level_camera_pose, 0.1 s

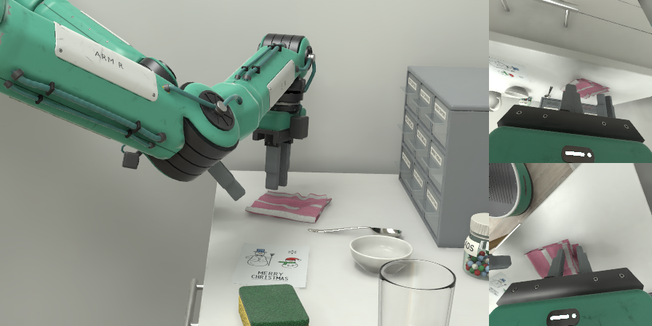R 63 411 1309, -3 100 -9, 46 9 88, 25. L -5 394 1198, 65 76 3, -4 0 100, 0. Camera 440, 1 28 96, 100 -2 0
R516603577497600491546509588025 L499599550565576503496500600000

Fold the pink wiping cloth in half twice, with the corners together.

R515605577497600492546509588025
